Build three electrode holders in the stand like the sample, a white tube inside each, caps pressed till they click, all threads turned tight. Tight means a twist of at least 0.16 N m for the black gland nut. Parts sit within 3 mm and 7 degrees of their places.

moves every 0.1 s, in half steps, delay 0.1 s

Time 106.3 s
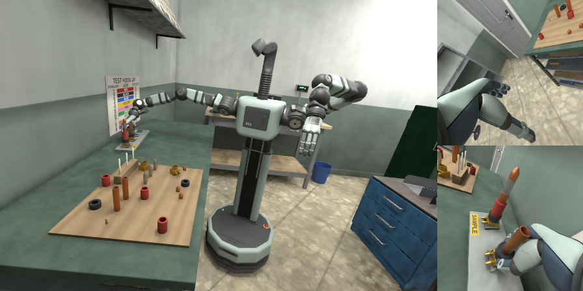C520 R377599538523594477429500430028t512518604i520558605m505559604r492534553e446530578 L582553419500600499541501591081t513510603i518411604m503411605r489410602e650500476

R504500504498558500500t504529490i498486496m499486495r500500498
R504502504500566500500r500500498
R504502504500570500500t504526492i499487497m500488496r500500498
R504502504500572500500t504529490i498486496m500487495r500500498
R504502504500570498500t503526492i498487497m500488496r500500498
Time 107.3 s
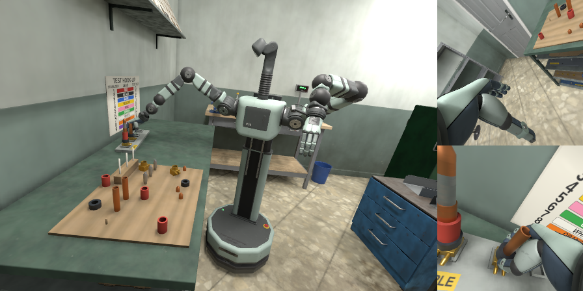C520 R377599538485594469410500544027t508519604i521557605m505561605r492535548e456505558 L582553419500600499541501591081t513510603i518411604m503411605r489410602e650500476

R506502504500560498500t510528491m499484494r500501499
R506502506500534498500
Rt513527491m499482493
R504502506500504498500
hold
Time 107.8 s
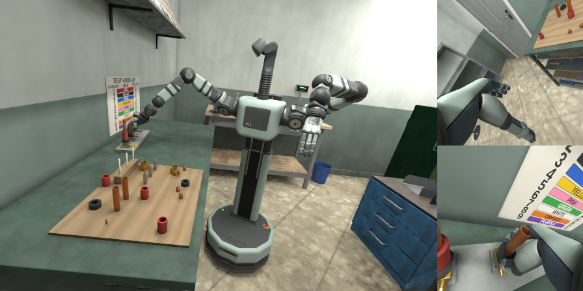C520 R377599538479594472421500561027t508520604i522557605m505561605r492536547e456506552 L582553419500600499541501591081t513510603i518411604m503411605r489410602e650500476

Rt513527490
R504502506502498498500t509517496i497492498m500489497
R504502506502490498500t501503500i499499500m500498500
R502502506502482498500t499500500i500501500m500501500
R502500506502480498500t499499500
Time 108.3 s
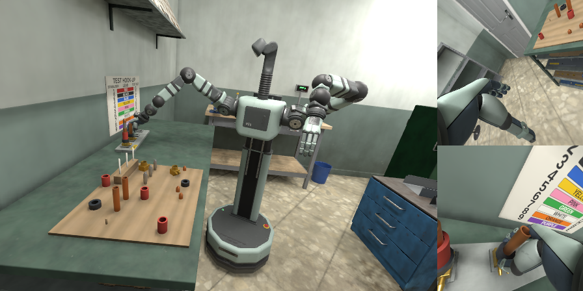C520 R377599538482594472417500555030t508518604i522559606m505562606r492536547e456505553 L582553419500600499541501591081t513510603i518411604m503411605r489410602e650500476

R502498504500482498500m500501500
R502496502500488498500t500500499i500500499m500501500
R504492500t500497499i500503499m500504500
R506486500t502493500i499508500m500507500r500499503
R506472500498498500500t504493501i499509500r500498505
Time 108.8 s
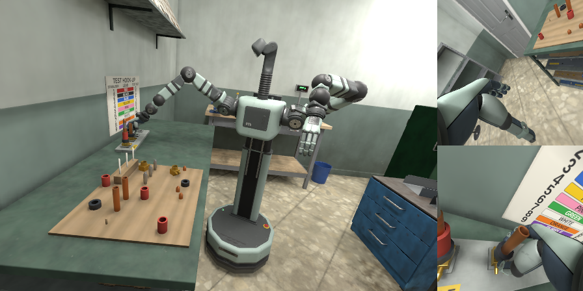C520 R378598539485595471412501548041t509513604i522565605m505567606r492535548e457504556 L582553419500600499541501591081t513510603i518411604m503411605r489410602e650500476

R504446502t504496501i498506500m500503500r500498505
R504420500i498501500m500500499r500499505
R508402495t501501500r500500504
R523408482502500500500t501501500m500499500
R547440456506500498500
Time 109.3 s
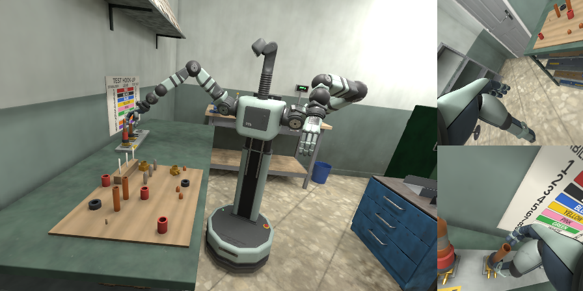C520 R381577536485595471412500547045t512511604i520568605m505568605r492534555e465493558 L582553419500600499541501591081t513510603i518411604m503411605r489410602e650500476

R565476435508500495500
R574502424508502495500
R576514422508502495500
R578518422508500495500
R576518424508500495500
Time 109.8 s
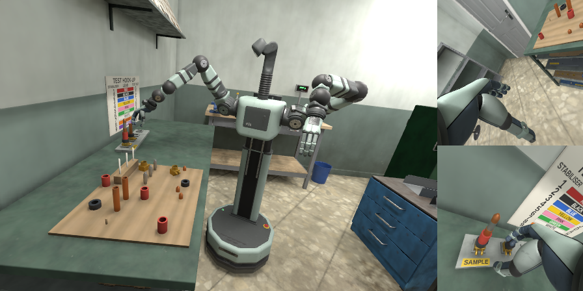C520 R398579518489597478412501548044t512511604i520568605m505568605r492534555e475488543 L582553419500600499541501591081t513510603i518411604m503411605r489410602e650500476

R576518426508502495500
R578518424508502495500
R578518424508500495500
R576518424508500495500
R574518424508500495500
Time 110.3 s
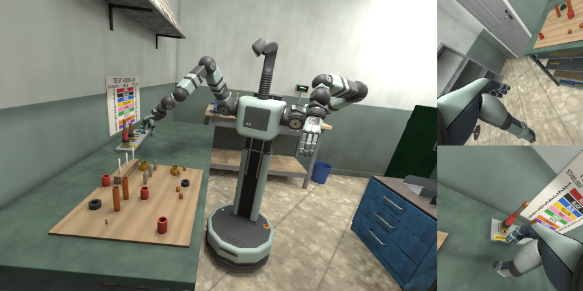C520 R421584496492599486413500549044t512511604i520568605m505568605r492534555e486491527 L582553419500600499541501591081t513510603i518411604m503411605r489410602e650500476

R574518424508500495500
R576518422506502496500
R574518424506502496500
R576518424508500495500
R576518426508500495500
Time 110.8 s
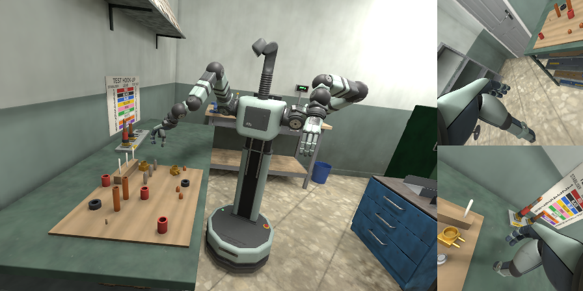C520 R441589475496600493413500549044t512511604i520568605m505568605r492534555e497498513 L582553419500600499541501591081t513510603i518411604m503411605r489410602e650500476

R574518426508500495500
R574520424508500495500
R572518426506500496500
R567522433506500496500
R549528454504502496500
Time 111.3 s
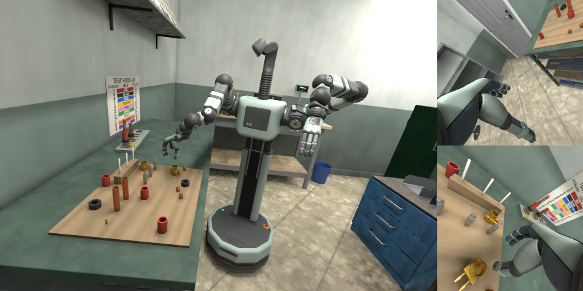C520 R458594457499600499413500550044t512511604i520568605m505568605r492534555e510512501 L582553418499600499541501591081t513510603i518411604m503411605r489410602e650500476

R528530474502500498500
R509518491
hold
hold
hold
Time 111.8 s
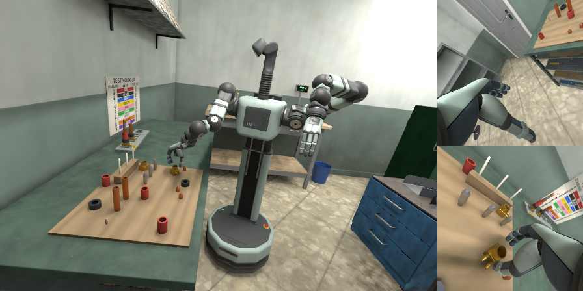C520 R462598454500600500413500550044t512511604i520568605m505568605r492534555e512518499 L582553419499600499541501591081t513510603i518411604m503411605r489410602e650500476

hold
hold
R494498504
hold
hold
hold
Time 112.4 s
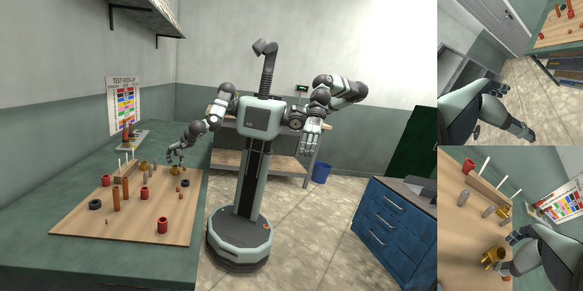C520 R461598454500600500413500550044t512511604i520568605m505568605r492534555e511518499 L582553419499600499541501591081t513510603i518411604m503411605r489410602e650500476

R500504504502502500500t500503500i500497500m500497500
R500510502t500505500i500495500m500495500
R500518502i500495500m500495500
R500520504t500504500i500495500m500495500
R500516504500500498500t500504500i500495500m500495500
R498510504t500504500i500495500m500495500
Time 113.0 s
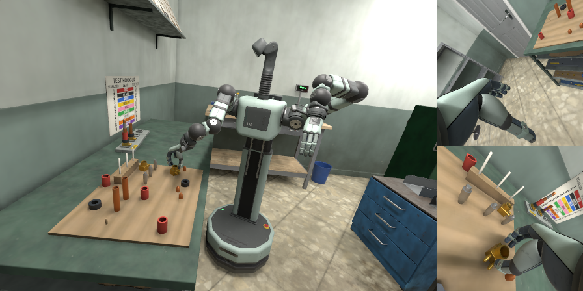C520 R462602454500600501414500551033t513516604i520562605m505561605r492534555e511521497 L582553418499600499541501591081t513510603i518411604m503411605r489410602e650500476

Rt500504500i500495500m500495500
Rt500504500i500495500m500495500
R500500502t500504500i500495500m500495500
Rt500504500i500495500m500499500
Rt500501500i500499500m500499500
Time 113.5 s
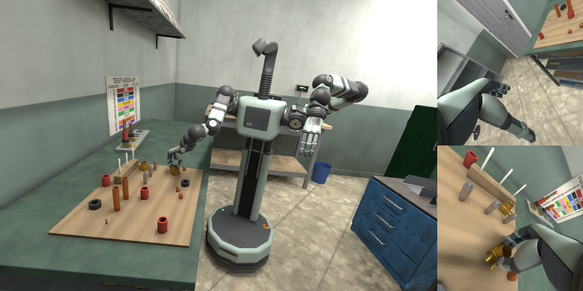C520 R461603454501600501414501551021t513521605i520554606m505555606r492534555e511521497 L582553419499600499541501591081t513510603i518411604m503411605r489410602e650500476

Rt500506498i499497499m500496498r500500499
Rt501511497i499495498m500493497r500500497
Rt501509498m500494498
hold
Rr500500498
R498498504t501509498r500500498
R498492504r500500498
R496484506t501510498r500500498
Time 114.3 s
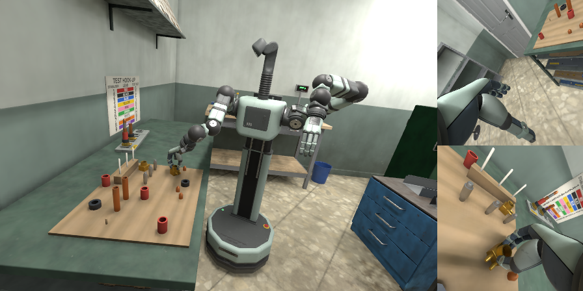C520 R461603454501600501414501551019t513522604i520554605m505554605r492534551e511521497 L582553418499600499541501591081t513510603i518411604m503411605r489410602e650500476

R486472521500496500500t501511497r500500498
R471466540500492502500t501512497i499494499m500494498r500501498
R451466564500486502500t501513496i499494498m500494497
R434472583500482500500t501514496i499492498m500492497r500501499
R429478592498480498500
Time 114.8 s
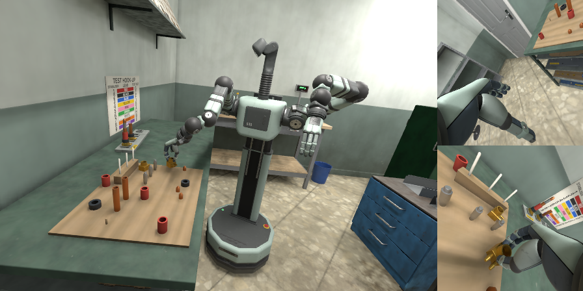C520 R452596465500600501409500542019t513523604i520554605m505554605r492535548e505507505 L582553419499600499541501591081t513510603i518411604m503411605r489410602e650500476

R427480594498478500500r500501499
R429482594500478500500
R429480592500480500500
R429480592500480500500
R429480592500480502500
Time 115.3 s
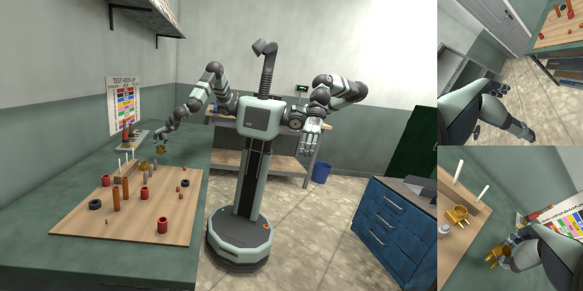C520 R431591491501600501402501522019t513523604i520553605m505554605r492536547e492493520 L582553419499600499541501591081t513510603i518411604m503411605r489410602e650500476

R429480594500478502500
R429480592500478500500
R429480592500480500500
R431480592500480500500
R429480594500478500500
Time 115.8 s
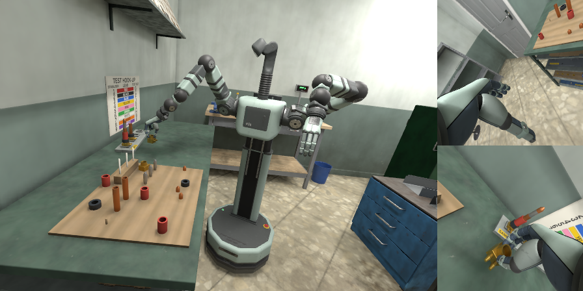C520 R414587513501600501400501505019t513523604i520553605m505554605r492536547e480487539 L582553419499600499541501591081t513510603i518411604m503411605r489410602e650500476

R429480592498478500500
R429480592498480502500
R431480592500480502500e472506556
R431480590500478500500e478512530
R431484590500478500500e473520514
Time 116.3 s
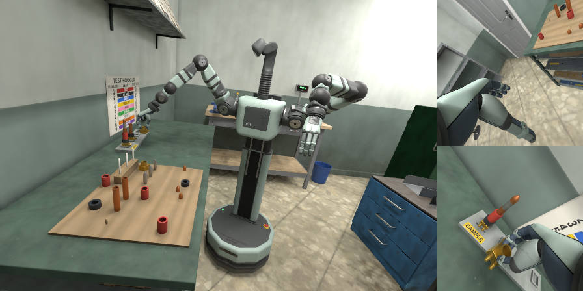C520 R393582539501600500401501483019t513523604i520553605m505554605r492536547e471488556 L582553419500600499541501591081t513510603i518411604m503411605r489410602e650501476

R433502590500478502500e458534521
R435524587500480502500
R438542583500480500500
R442550577500482500500
R458550555500488500500
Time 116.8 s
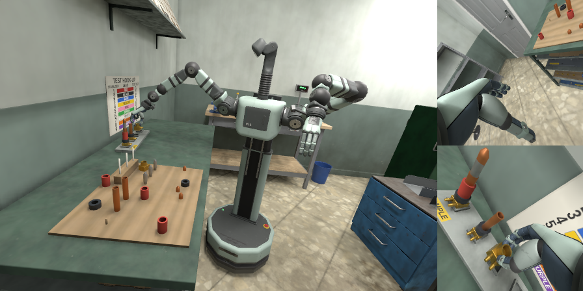C520 R376592560501600500406501466019t513523604i520553605m505554605r492536547e458501568 L582553419500600499541501591081t513510603i518411604m503411605r489410602e650501476

R477542534500492502500
R493522513
R500506504
hold
hold
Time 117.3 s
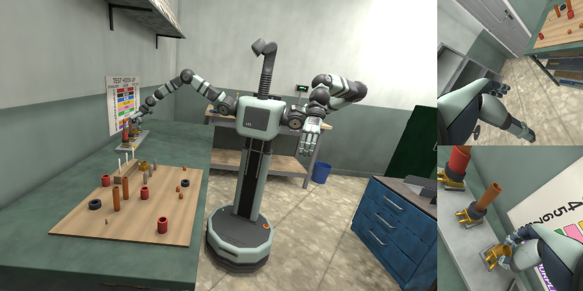C520 R374597563500600500407500464019t513523604i520553605m505554605r492536547e453507571 L582553419500600499541501591081t513510603i518411604m503411605r489410602e650501476

hold
hold
R504494500
R506494498
R506494500
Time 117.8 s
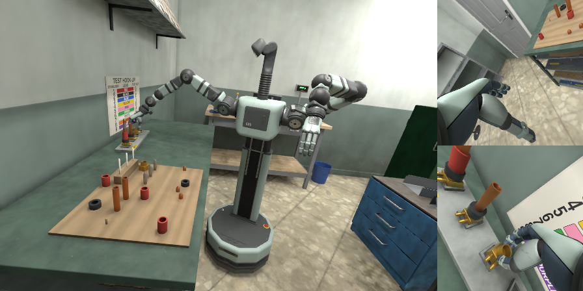C520 R374597563500600500407500464019t513523604i520553605m505554605r492536547e454507571 L582553419500600499541501591081t513510603i518411604m503411605r489410602e650501476

hold
hold
hold
R504498498507500511500
R508500495516498523500
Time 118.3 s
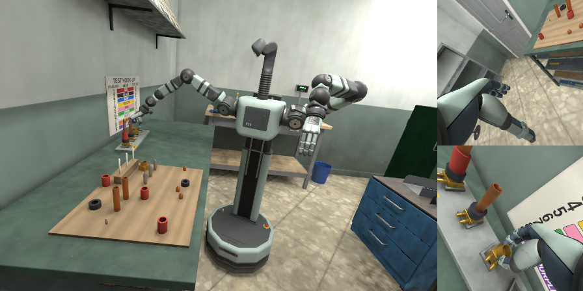C520 R374597563498600502407498464019t513523604i520553605m505554605r492536547e454507570 L582553419500600499541501591081t513510603i518411604m503411605r489410602e650501476

R510502495518498525500
R512504495513500517500
R510502497507500509500
R508498497
R508496499498500498500
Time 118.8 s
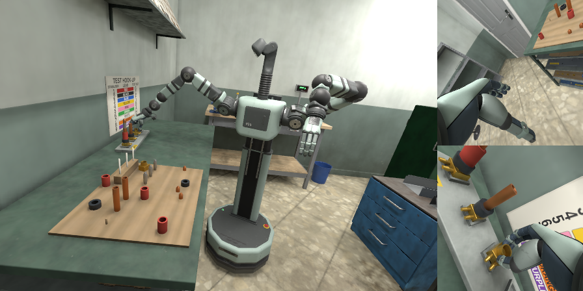C520 R376598562484598511408490463018t513523604i520553605m505554605r492536547e455504564 L582553419500600499541501591081t513510603i518411604m503411605r489410602e650501476

R506496498496500494500
R502498502491500489500
R496502506487500483500
R495506510484500481500
R495506508487500483500
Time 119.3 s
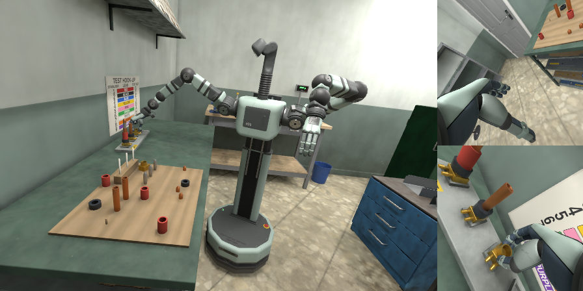C520 R375599562495600503407497463019t513523604i520553605m505554605r492536547e454507569 L582553419500600499541501591081t513510603i518411604m503411605r489410602e650501476

R496502504491500491500
hold
R504494500
hold
R502496502500500500500t500511497i499494498m500494498
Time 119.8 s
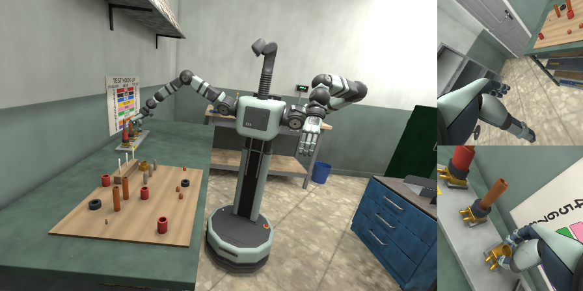C520 R375600562500600499407499463019t513523604i520553605m505554605r492536547e453509571 L582553419500600499541501591081t513510603i518411604m503411605r489410602e650501476

R500500502t500504499i500498499m500498499
R500502502t500499500i500501500m500501500
R502500502
Ri500501500m500501500
Rt500499500i500501500m500501500
R502494502t500497500i500503500m500503500
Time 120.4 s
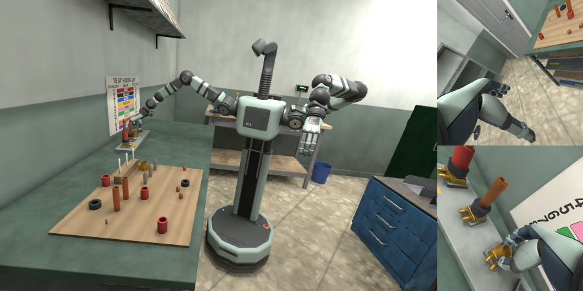C520 R374601563500600499407499463023t513520604i521555605m505556606r492536547e452510572 L582553419500600499541501591081t513510603i518411604m503411605r489410602e650501476

R502486502t500493500i500508500m500508500r500499502
R504476502i500508500m500508500r500499504
R508452501t500496500r500499504
R512426501t500499500r500499505e525458486
R518404503i499501500r500499504e534448475
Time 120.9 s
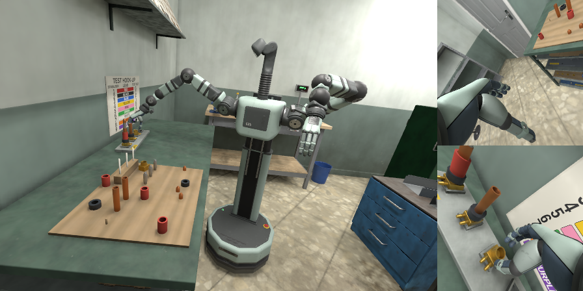C520 R375591563500600499407499463037t513514604i521564605m505564606r492534552e456504570 L582553419500600499541501591081t513510603i518411604m503411605r489410602e650501476

R524394502r500500503e542446467
R528390502r500500502e543448464
R528394502e542454471
R524412504e535464485
R518434505e525478490
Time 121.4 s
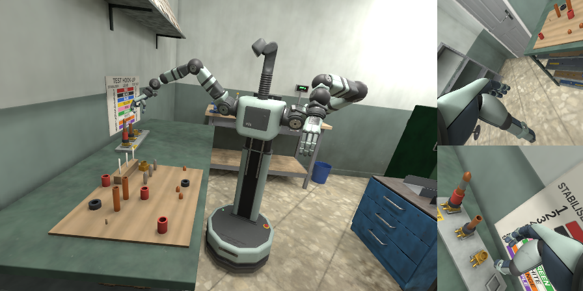C520 R382563563499600499407499463037t513514604i520564605m505564606r492534555e467491563 L582553419500600499541501591081t513510603i518411604m503411605r489410602e650500476

R510464503
hold
hold
hold
R502498502
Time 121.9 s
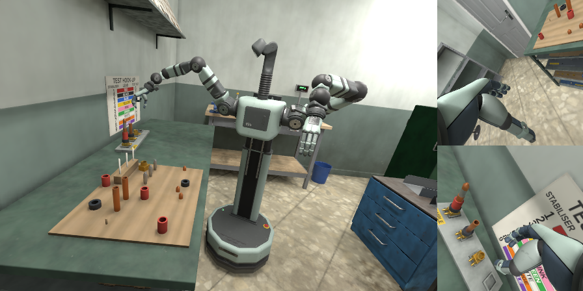C520 R382560563500600499407499463037t513514604i520564605m505564606r492534555e468489563 L582553419500600499541501591081t513510603i518411604m503411605r489410602e650501476

hold
B502501499
B509505498
B520510495
B531515492
B539520490
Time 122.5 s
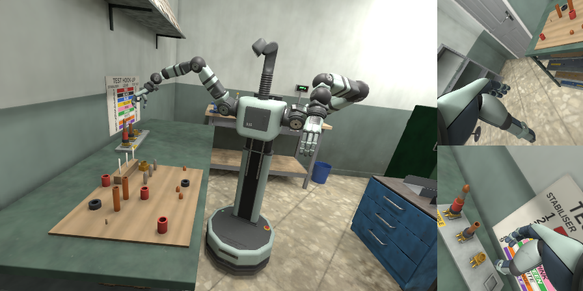C520 R383560559500600499406499465037t513514604i520564605m505564606r492534555e469489556 L580553412500600499542501591081t513510603i518411604m503411605r489410602e649501466

B547524489
B552526488
B556528486
B556528486
B555527486
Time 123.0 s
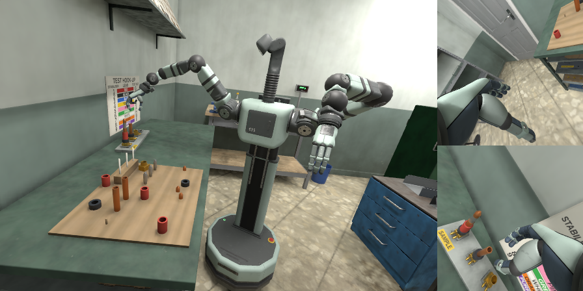C520 R384561536500600499405500469037t513514604i520564605m505564606r492534555e469490530 L574554379500600499547501588081t513510603i518411604m503411605r489410602e645501432

B551525487
B546523488
B540520490
B531515493
B520510495
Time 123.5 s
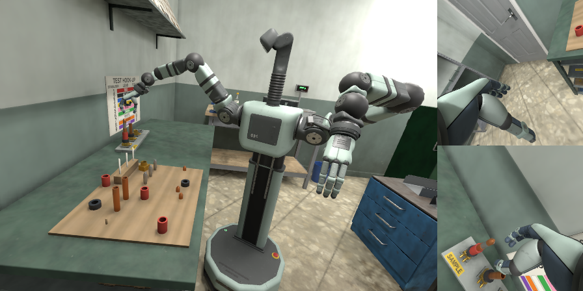C520 R383560516500600499404499473037t513514604i520564605m505564606r492534555e469489509 L568554352499600500550500587081t513510603i518411604m503411605r489410602e641501404

B509505498
hold
hold
hold
hold
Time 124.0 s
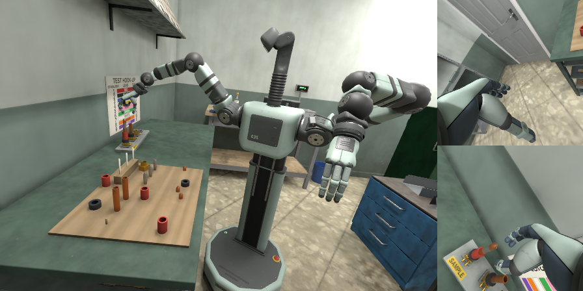C520 R384560517500600499404499473037t513514604i520564605m505564606r492534555e469489507 L567553353499600499550501586081t513510603i518411604m503411605r489410602e641501402

hold
hold
hold
hold
hold
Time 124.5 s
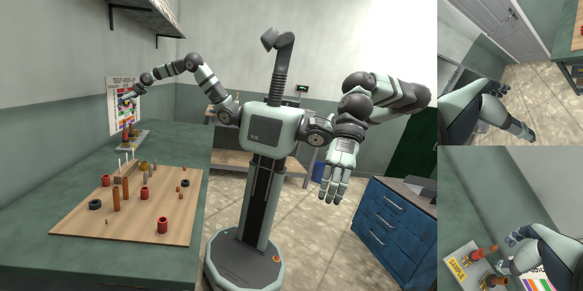C520 R383560516500600499404499473037t513514604i520564605m505564606r492534555e469489507 L567553352499600499550501586081t513510603i518411604m503411605r489410602e641501402

hold
R510492476
R520486452
R531494423
R537508404
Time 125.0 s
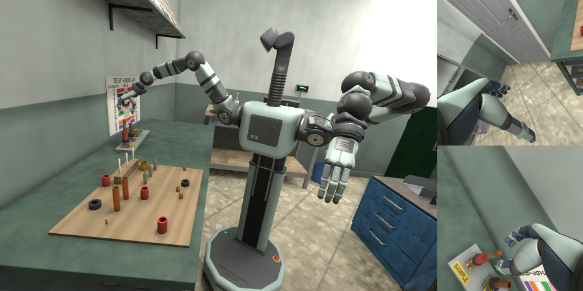C520 R387559507500600499404499473037t513514604i520564605m505564606r492534555e473487500 L567553352500600499550501586081t513510603i518411604m503411605r489410602e641501402

R540516395
R538518395
R536518398
R538520397
R540520395
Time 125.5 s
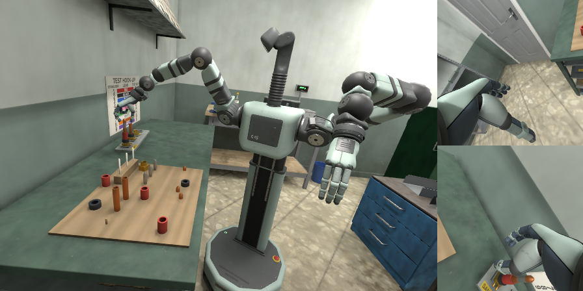C520 R397565477500600499404499473037t513514604i520564605m505564606r492534555e482486481 L567553352500600499550501586081t513510603i518411604m503411605r489410602e641501402

R540518395500502500500
R538518397
R538518397
R538518395
R538518395e536528441
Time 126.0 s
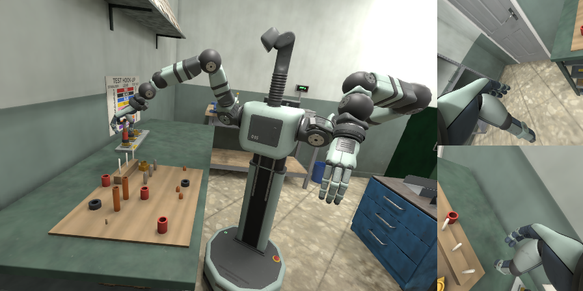C520 R407570449500600500403499474037t513514604i520564605m505564606r492534555e492489465 L567553352499600499550501586081t513510603i518411604m503411605r489410602e641501402

R536520398
R536520398
R536518398500500500500
R538518395
R538518399
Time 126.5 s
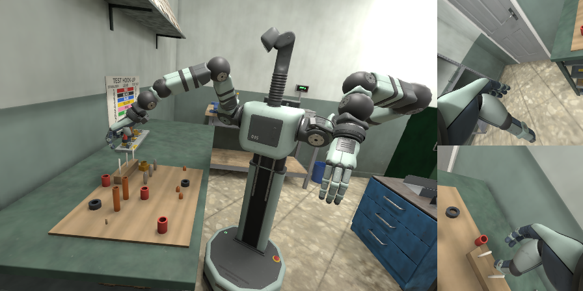C520 R416576421500600500403500474037t513514604i520564605m505564606r492534555e500496453 L567553352499600499550501586081t513510603i518411604m503411605r489410602e641501402

R538520397500500500500e509530472
R536518398e502532475
R536518398
R536520398500500500500
R534522406
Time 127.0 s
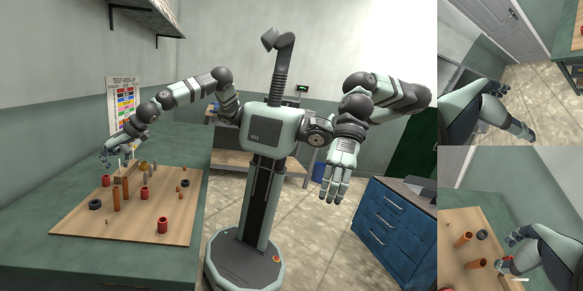C520 R426581393500600501403500475037t513514604i520564605m505564606r492534555e502506446 L568553352499600499550501586081t513510603i518411604m503411605r489410602e641501402

R527528428
R516530454
R507520482
hold
hold
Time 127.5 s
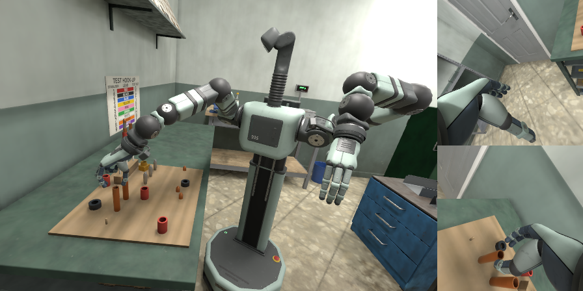C520 R429587384500600501403500475037t513514604i520564605m505564606r492534555e501513441 L567553351499600499550501586081t513510603i518411604m503411605r489410602e641501402

hold
hold
R498500502
R498504502t500504500i500496500m500496500
R499510506t500505500i500495500m500494500
R499518506500500498500t500505500i500495500
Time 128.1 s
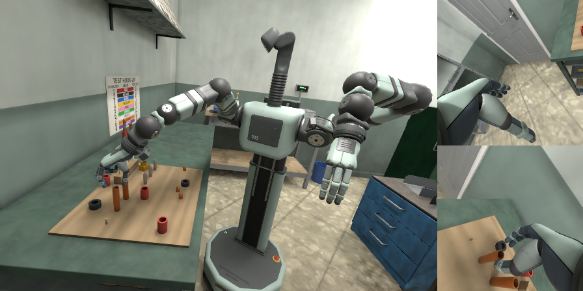C520 R429587384500600501403500474034t513516604i520562605m505562606r492534555e501514441 L568553351499600499550501586081t513510603i518411604m503411605r489410602e641501402

R501526506t500504500i500495500m500494500
R501530504t500504500i500495500m500494500
R501530504t500504500i500495500m500494500
R500526502t500504500i500495500m500494500
R498516502t500504500i500495500m500494500
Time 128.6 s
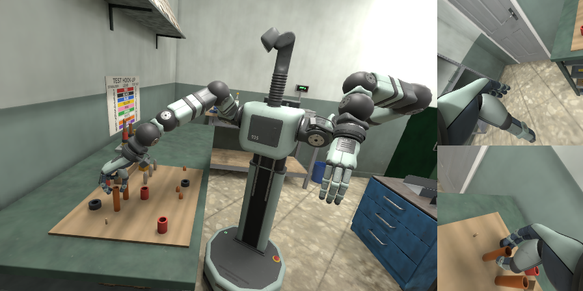C520 R429595385501600501403501475018t513523604i520553606m505552606r492534555e500517440 L568553351499600499550501586081t513510603i518411604m503411605r489410602e641501402

R498508502t500504500i500494500m500494500
R501504504t500499500i500494500m500499499
Ri500494500
Rt500504499i500498499m500497499
Rt500511498i499498499m500494499r500500499
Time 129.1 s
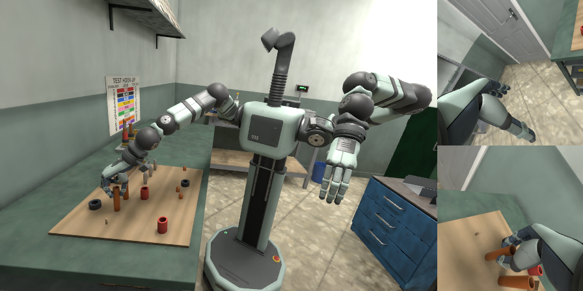C520 R429596385501600500403501475014t513522605i520547606m505549605r492534555e500518440 L568553352499600499550501586081t513510603i518411604m503411605r489410602e641501402

Rm500495499r500500497
Rt501510498i499497499m500495498
Ri499496498m499494497
Rr500500498
Rt501510497r500500498
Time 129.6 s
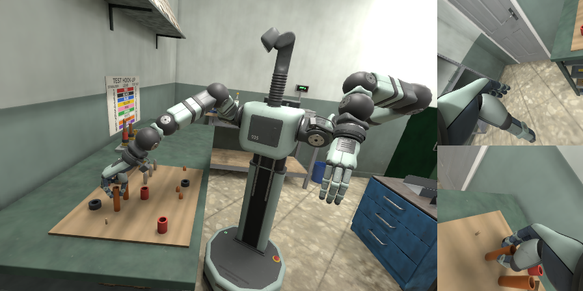C520 R429596385501600501403501475012t513524605i520548605m505549606r492534552e500518440 L568553352499600499550501586081t513510603i518411604m503411605r489410602e641501402

Rr500500498
R499500504r500500498
R497500505i500495498r500500498
Rt501510497m500494497r500500498
R499500504r500501498
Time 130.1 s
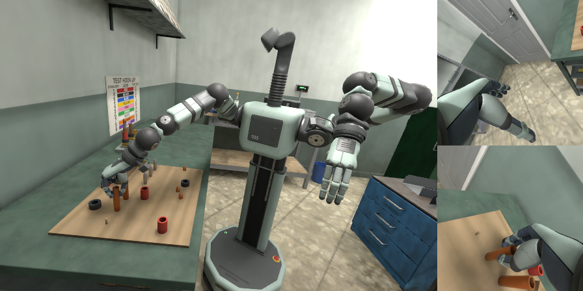C520 R429596385501600501403501474012t513524604i520548605m505548605r492534549e500518440 L568553352499600499550501586081t513510603i518411604m503411605r489410602e641501402

Ri499496499
hold
R500494502
R500488502r499501499
R500480502
